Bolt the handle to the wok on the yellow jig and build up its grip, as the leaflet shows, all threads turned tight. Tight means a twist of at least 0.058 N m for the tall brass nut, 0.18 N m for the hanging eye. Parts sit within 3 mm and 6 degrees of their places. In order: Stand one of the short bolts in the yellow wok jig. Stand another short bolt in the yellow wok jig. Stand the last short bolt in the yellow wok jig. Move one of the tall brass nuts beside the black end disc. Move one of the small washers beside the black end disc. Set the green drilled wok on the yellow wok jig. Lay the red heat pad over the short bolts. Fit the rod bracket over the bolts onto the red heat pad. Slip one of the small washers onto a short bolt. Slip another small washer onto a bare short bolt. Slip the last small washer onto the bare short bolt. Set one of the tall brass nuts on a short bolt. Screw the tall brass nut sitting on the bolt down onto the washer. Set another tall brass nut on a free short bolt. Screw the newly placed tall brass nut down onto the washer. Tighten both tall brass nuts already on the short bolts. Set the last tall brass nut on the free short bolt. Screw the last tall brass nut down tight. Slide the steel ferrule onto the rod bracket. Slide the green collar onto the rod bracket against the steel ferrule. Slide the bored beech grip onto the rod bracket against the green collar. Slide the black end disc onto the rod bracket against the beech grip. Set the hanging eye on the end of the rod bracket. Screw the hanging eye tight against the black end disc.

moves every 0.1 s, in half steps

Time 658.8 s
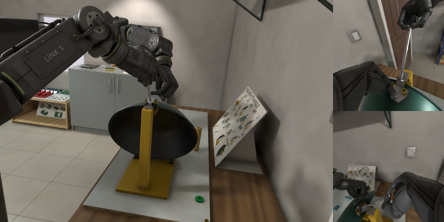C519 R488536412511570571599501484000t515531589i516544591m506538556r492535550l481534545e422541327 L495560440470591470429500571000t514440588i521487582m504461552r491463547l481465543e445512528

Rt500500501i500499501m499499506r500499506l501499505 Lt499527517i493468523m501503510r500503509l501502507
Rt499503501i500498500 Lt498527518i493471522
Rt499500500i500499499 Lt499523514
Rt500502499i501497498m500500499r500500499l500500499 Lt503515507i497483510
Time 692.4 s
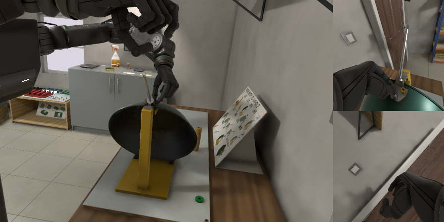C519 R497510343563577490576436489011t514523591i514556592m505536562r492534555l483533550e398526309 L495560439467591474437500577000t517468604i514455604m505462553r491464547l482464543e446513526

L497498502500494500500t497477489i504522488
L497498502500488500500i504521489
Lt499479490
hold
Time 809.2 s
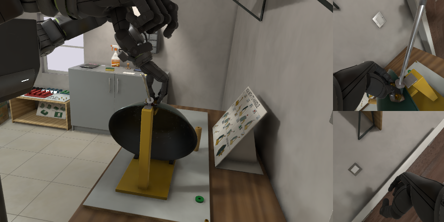C519 R497510343563577490576436489011t514523591i514556592m505536562r492534555l483533550e398526309 L494559440500600500402500519000t512467603i518451606m504462601r489459602l477458592e446491512

L503498501500524500500
L503498501500524500500
L503498501500518500500
hold
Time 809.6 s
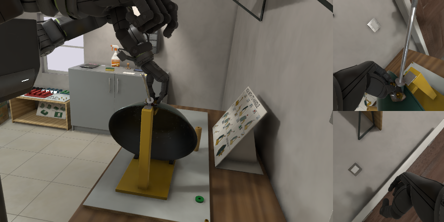C519 R497510343563577490576436489011t514523591i514556592m505536562r492534555l483533550e398526309 L494559440500600500405500531000t513467604i518451606m504462601r489459602l477458592e446493515

hold
L500498500500502500500
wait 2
L502498499500510500500
L502498499500518500500
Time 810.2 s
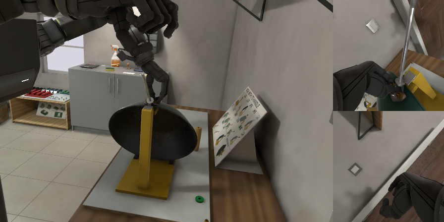C519 R497510343563577490576436489011t514523591i514556592m505536562r492534555l483533550e398526309 L494559440500600500405500532000t513467604i518451606m504462601r489459602l477458592e445493515

L502498499500518500500
hold
hold
hold
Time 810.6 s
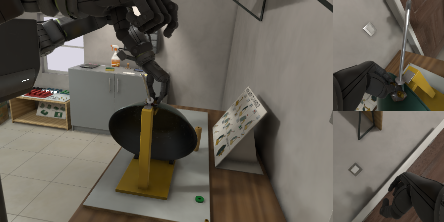C519 R497510343563577490576436489011t514523591i514556592m505536562r492534555l483533550e398526309 L494559440500600500408500540000t514467604i518451606m504463601r489459602l477458592e445494517

hold
L500498500499508498500
L502498499499516498500
hold
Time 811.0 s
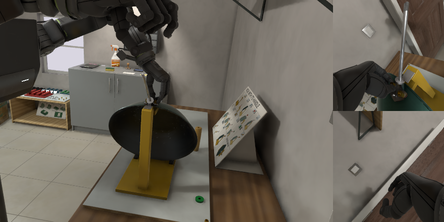C519 R497510343563577490576436489011t514523591i514556592m505536562r492534555l483533550e398526309 L494559440500600500410500544000t514468604i518451606m504463601r489459602l477458592e445494518

Le499498498
Lt502468482
L501498497500502500500
hold
hold
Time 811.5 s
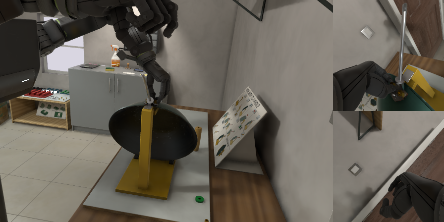C519 R497510343563577490576436489011t514523591i514556592m505536562r492534555l483533550e398526309 L494559440500600500411500546000t515468604i517451606m504463601r489459602l477458592e445494518

hold
L500500500500500500500
Lt501468482i498525487
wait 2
Lt500480491i498516494
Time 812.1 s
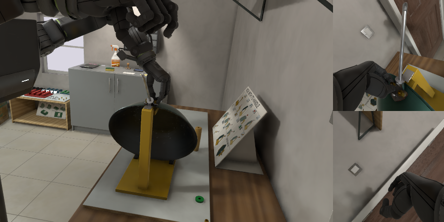C519 R497510343563577490576436489011t514523591i514556592m505536562r492534555l483533550e398526309 L494559440500600500411500546000t514468604i518451606m504463601r489459602l477458592e445494518

Lt500496499i499503499
Lt501501500i500499500m500499500r500499500l500499500
Lt501501500i501498500m500498500r500498500l500498500
L498500501t501501500i501497500m500497501r500497500l500497500
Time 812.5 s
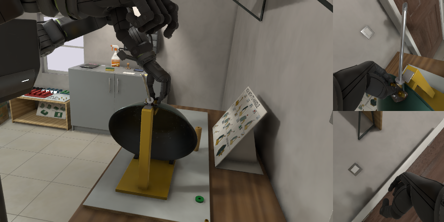C519 R497510343563577490576436489011t514523591i514556592m505536562r492534555l483533550e398526309 L495559440500600500411500546002t514471604i518450606m504462600r489458602l477457592e445494518

Lt501501500i500497500m500496501r500496500l500496500
Lt500503500i500497500m500492502r500492500l500494500
Lt499503500i500499500m500491503r500492500l500492500
Lm499491503r500493500l500493500
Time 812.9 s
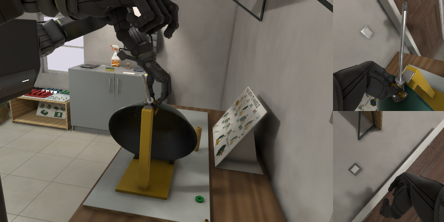C519 R497510343563577490576436489011t514523591i514556592m505536562r492534555l483533550e398526309 L495559440500600500411500546009t514473604i518447606m504454603r489451602l477451592e445494518

Li500501499m499494502l500495500
L497498502t499501500l500497500
Lm500498501
Lt498502500
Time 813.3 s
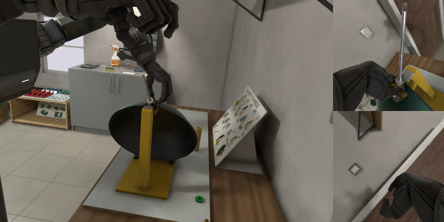C519 R497510343563577490576436489011t514523591i514556592m505536562r492534555l483533550e398526309 L495559440500600500411500546012t513473604i518448605m503449605r489447602l477446592e445494518

Lt499501500
hold
hold
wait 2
L497494502
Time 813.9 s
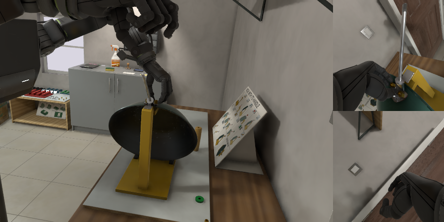C519 R497510343563577490576436489011t514523591i514556592m505536562r492534555l483533550e398526309 L495559440500600500411500546013t513474604i518448605m504448605r489447602l477446592e445494518

L497486502
L495480503500490500500
L492478506500474500500
L486482507500450500500
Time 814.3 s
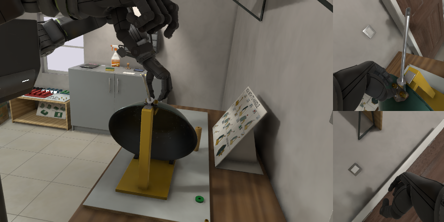C519 R497510343563577490576436489011t514523591i514556592m505536562r492534555l483533550e398526309 L494556440500600500409500541013t512474604i518448605m504448605r489447602l477445592e444492518

L477488508500428500500e501464458
L471494507500412500500e504460442
L464498504500408500500e506460426
L467500501502416499500e501456418
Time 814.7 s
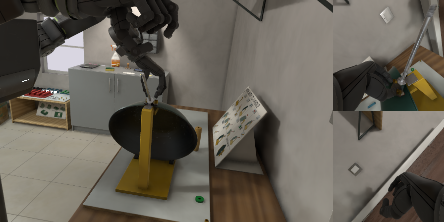C519 R497510343563577490576436489011t514523591i514556592m505536562r492534555l483533550e398526309 L490555441500600499400500497014t512474604i518448605m504448605r489447602l477445592e444486510

L473504499502430499500e494450415
L483504499502454499500e491458432
L491502501500476500500e490470456
hold
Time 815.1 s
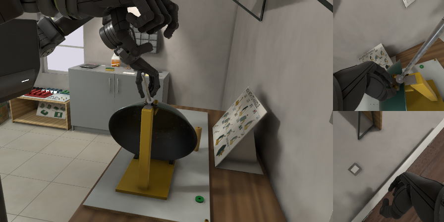C519 R497510343563577490576436489011t514523591i514556592m505536562r492534555l483533550e398526309 L487556440500600500406500466014t512474604i518448605m504448605r489447602l477445592e443479498

hold
hold
hold
hold
L497506502
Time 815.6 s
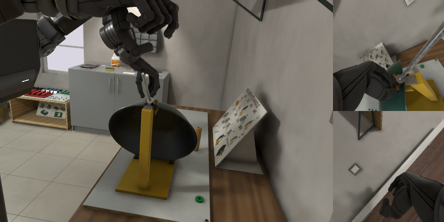C519 R497510343563577490576436489011t514523591i514556592m505536562r492534555l483533550e398526309 L487556441500600500406500465014t512474604i518448605m504448605r489447602l477445592e442478497

L497510502
L497514502
L497512502
L497510502
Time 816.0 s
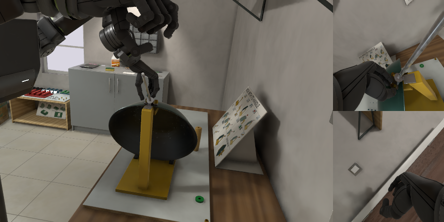C519 R497510343563577490576436489011t514523591i514556592m505536562r492534555l483533550e398526309 L487558441500600500406500465014t512474604i518448605m504448605r489447602l477445592e443479497

L498506504
L499504503
hold
hold
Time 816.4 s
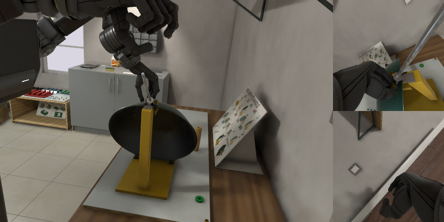C519 R497510343563577490576436489011t514523591i514556592m505536562r492534555l483533550e398526309 L487559441500600500406500465014t512474604i518448605m504448605r489447602l477445592e443480497

hold
L497498502t500498500i500502500m500503500r500503500l500503500
Lt500495500i500504500m500505500r500505500l500505500
Lr500505500
Lt500496500i500501500m500505500r500506500l500505500
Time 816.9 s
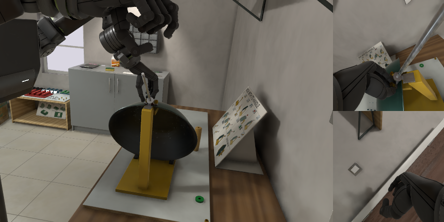C519 R497510343563577490576436489011t514523591i514556592m505536562r492534555l483533550e398526309 L487559441500600500406500465007t512471604i518450605m504452605r489451602l476450592e443480497

Lt500496500i500499500m500505500r500505500l500505500
Lt500497500m500505500r500505500l501505500
Lt501489496i499508497m500502498
Lt503477489i499515495m500504497
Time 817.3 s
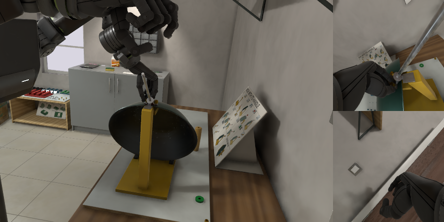C519 R497510343563577490576436489011t514523591i514556592m505536562r492534555l483533550e398526309 L486559440500600500406500465002t512468604i518449605m504457605r489457602l477455592e443480497

Lt505469481i499520491m500506495l500501500
Lt505471483i499519492m500505497
Lt505471484i499521491m500505498r500501500l500501500
Lt506472484
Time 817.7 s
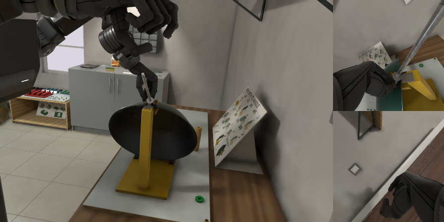C519 R497510343563577490576436489011t514523591i514556592m505536562r492534555l483533550e398526309 L486559440500600500406500465000t511465603i516449606m503461602r489458602l477456592e443480497

Lm501502499
L501498504
hold
hold
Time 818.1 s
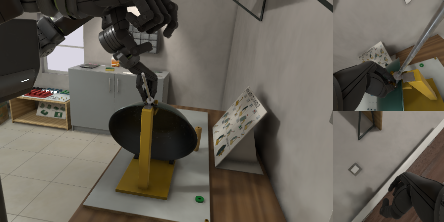C519 R497510343563577490576436489011t514523591i514556592m505536562r492534555l483533550e398526309 L486559441500600500406500465000t513465603i521450606m504461602r489459602l477457592e443480497

hold
hold
L501498502500512500500
L501498502500526500500
L502498503500536500500
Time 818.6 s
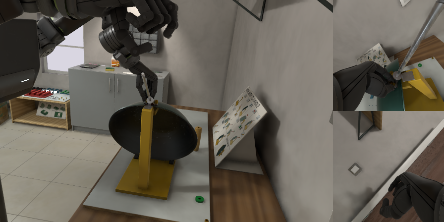C519 R497510343563577490576436489011t514523591i514556592m505536562r492534555l483533550e398526309 L486559441500600500404500473000t513465603i521450606m504461602r489459602l477457592e443480498

L502498503500538500500
L501498504500526500500t505472484i496522490
Lt505471483i496518491
Lt505470482i496520491m500502499r500501500l500502500
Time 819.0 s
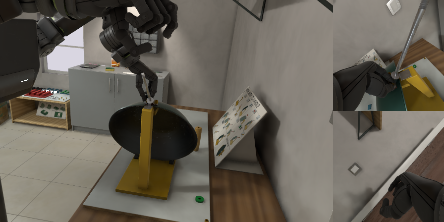C519 R497510343563577490576436489011t514523591i514556592m505536562r492534555l483533550e398526309 L486559440500600500401500487000t513464603i517450606m504464600r489459602l477457592e443481503

hold
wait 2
L504502509500500500500
hold
hold
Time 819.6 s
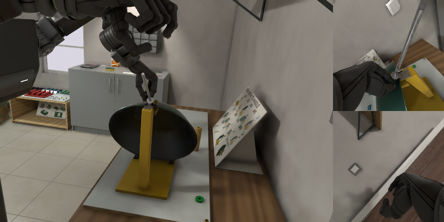C519 R497510343563577490576436489011t514523591i514556592m505536562r492534555l483533550e398526309 L486559440500600500401500487000t513464603i518451606m504464600r489459602l477459592e443481503

Lt502485493i499504498
Lt499512499i500495500
L502500511t500510498i500493500
Lt500510498i500494500
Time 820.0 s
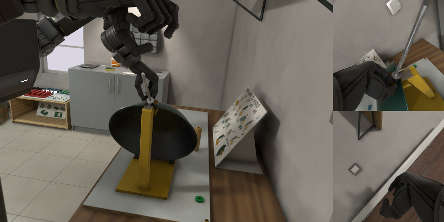C519 R497510343563577490576436489011t514523591i514556592m505536562r492534555l483533550e398526309 L487559441500600500401500487004t513472602i518446606m504465600r489459602l477459592e443481503

Lt499507500i500498500
Lt499502502i500502500
Lt499499503i499503500
Lt499498502m500499500
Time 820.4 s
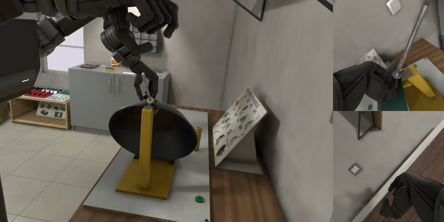C519 R497510343563577490576436489011t514523591i514556592m505536562r492534555l483533550e398526309 L486559441500600500401500487007t512475604i518447606m504464600r489459602l477459592e443481503

hold
hold
hold
hold
hold
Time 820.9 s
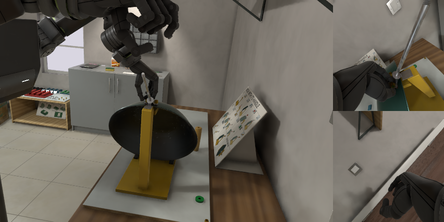C519 R497510343563577490576436489011t514523591i514556592m505536562r492534555l483533550e398526309 L487559441500600500401500487006t512474604i517447606m504464600r489459602l477459592e443481503

L498500501500488500500e501494483
L501502502500476500500
L501500502500468500500
L500500500500468500500
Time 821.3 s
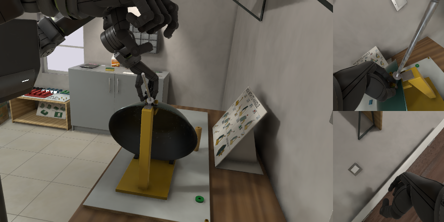C519 R497510343563577490576436489011t514523591i514556592m505536562r492534555l483533550e398526309 L487559441499600500403500477006t512474604i517448606m504464600r489459602l477459592e443480500

L498500501499476498500i500500499
hold
hold
hold
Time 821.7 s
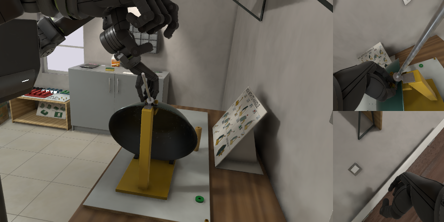C519 R497510343563577490576436489011t514523591i514556592m505536562r492534555l483533550e398526309 L487559441500600500406500467006t512474604i517448605m504464600r489459602l477459592e443480497

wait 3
L498498504t501495500i500503500m499495505r500498500l500498500
hold
Lt501495500i500503500l500498500
Lt500495500i500504500
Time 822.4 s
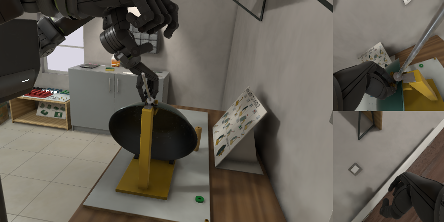C519 R497510343563577490576436489011t514523591i514556592m505536562r492534555l483533550e398526309 L487559441500600500406500467003t512471604i517450605m503459604r489458602l477457592e443480498

L499498503t500501500
Lt501494498i500502499m500501499r500502500l500501500
Lt503480492i499508497m501505498
Lt505469484i499514494m501508496
Lt505467482i499516493m501507496
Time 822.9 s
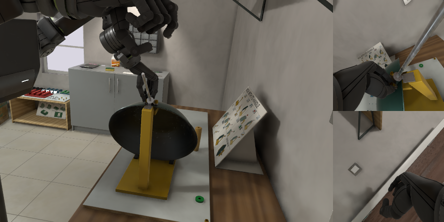C519 R497510343563577490576436489011t514523591i514556592m505536562r492534555l483533550e398526309 L487559441500600500406500467000t512468604i517451605m504462604r489459602l477457592e443480498

Li500517492m500506497l500501500
Lt505470483i500519491
L501498502500500500500t504470483
L501498502i494517492
